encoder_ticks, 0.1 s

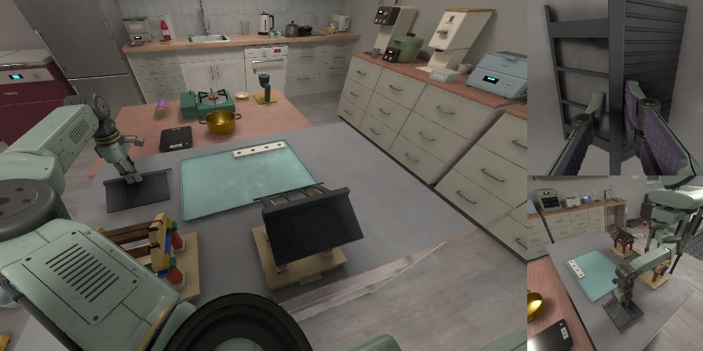R joints -52 105 101 56 71 90 87, 828 269 873, -1 -1 -100, -100 -1 1, 20. Torso joints 605. Base. Camera 234 -25 1338, 68 -21 -70, -30 -95 0
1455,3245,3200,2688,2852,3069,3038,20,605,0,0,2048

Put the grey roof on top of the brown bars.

1453,3244,3200,2691,2852,3068,3036,7,605,0,0,2048
